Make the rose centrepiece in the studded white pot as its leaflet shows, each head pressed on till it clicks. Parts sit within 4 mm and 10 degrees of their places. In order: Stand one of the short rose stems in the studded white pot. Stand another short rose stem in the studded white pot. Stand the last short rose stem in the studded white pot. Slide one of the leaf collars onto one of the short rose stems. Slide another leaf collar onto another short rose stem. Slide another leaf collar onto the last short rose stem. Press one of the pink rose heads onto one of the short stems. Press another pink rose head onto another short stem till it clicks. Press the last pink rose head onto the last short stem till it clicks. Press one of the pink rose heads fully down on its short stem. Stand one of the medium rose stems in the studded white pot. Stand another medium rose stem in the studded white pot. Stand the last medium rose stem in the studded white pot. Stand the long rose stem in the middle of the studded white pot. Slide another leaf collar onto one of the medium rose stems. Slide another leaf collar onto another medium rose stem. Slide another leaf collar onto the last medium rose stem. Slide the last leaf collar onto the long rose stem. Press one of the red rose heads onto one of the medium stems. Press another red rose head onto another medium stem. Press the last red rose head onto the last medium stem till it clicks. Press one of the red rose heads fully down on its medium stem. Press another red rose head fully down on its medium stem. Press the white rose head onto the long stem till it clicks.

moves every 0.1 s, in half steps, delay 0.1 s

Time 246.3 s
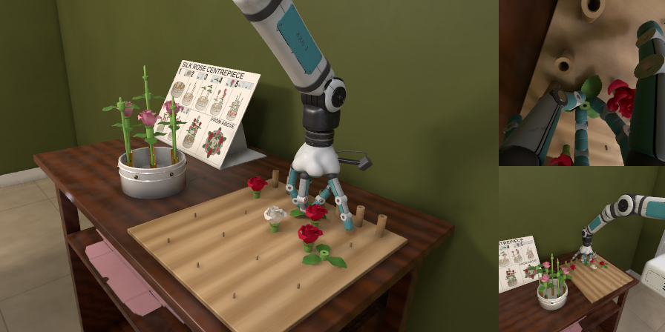C522 R538599428501600500404501472014t500495645i599468640m512515646r487516645l402468641e476472377

R496464500500502500500
R488450503500506500500t500504498i495501503l505501503
R469430510500516500500i498501501l505501502
R448416517501528503500
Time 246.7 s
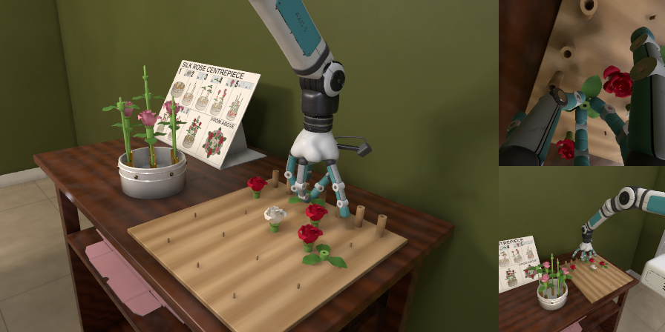C522 R534588430501600500402501478014t500494645i593470644m512515646r487516645l408470644e474460378

R429412524501540503500
R418414530499548502500i499500500
R410420533499552502500
R404426535501554503500i498500501
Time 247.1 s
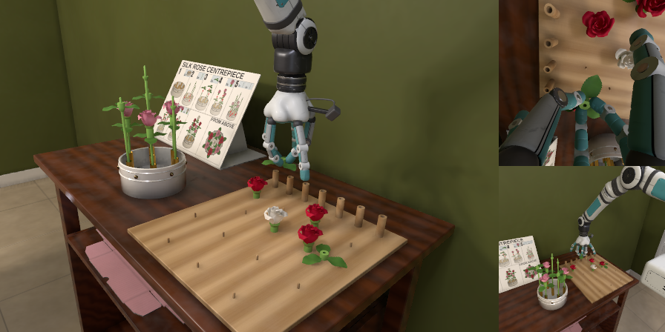C522 R520571435500600501400500508014t500494645i592470644m512514646r487516645l411471645e467443380

R402430536501554503500i497501501
R403432536501554503500
R404436535501556503500
R404438535500556504500
